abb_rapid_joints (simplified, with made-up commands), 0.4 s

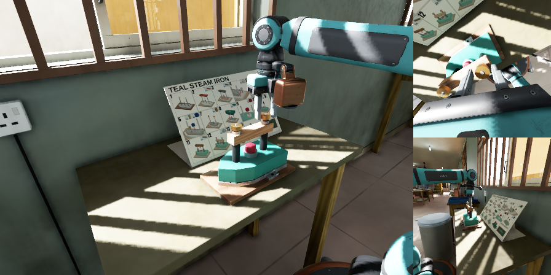R joints -23 -20 103 0 96 -147, 415 150 195, 1 0 -100, -18 -98 0, 40. Camera -101 584 448, 82 -37 -44, -43 -90 -5
MoveAbsJ [-23.0,-19.6,102.9,0.0,96.2,-146.8], v10, fine, tool0;
g_MoveTo 40.4;

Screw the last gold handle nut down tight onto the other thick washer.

MoveAbsJ [-23.0,-19.6,102.9,0.0,96.3,-146.9], v10, fine, tool0;
g_MoveTo 0.4;
